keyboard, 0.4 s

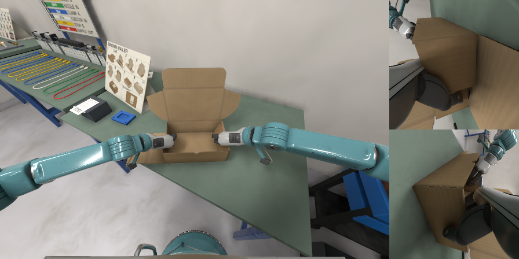R 123 452 348, -2 74 67, -100 0 -3, 18, tips 15 31 124, 20 66 125, 4 63 124. L -120 470 364, -1 63 77, -100 1 -2, 0, tips 14 -40 124, 21 -52 124, 3 -51 125. Base. Head 0 49. Camera 1301, 0 75 66, 100 0 0

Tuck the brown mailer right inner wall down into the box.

R> f11 z4 thumb 0 -2 -1 index 0 4 0 middle 0 3 0
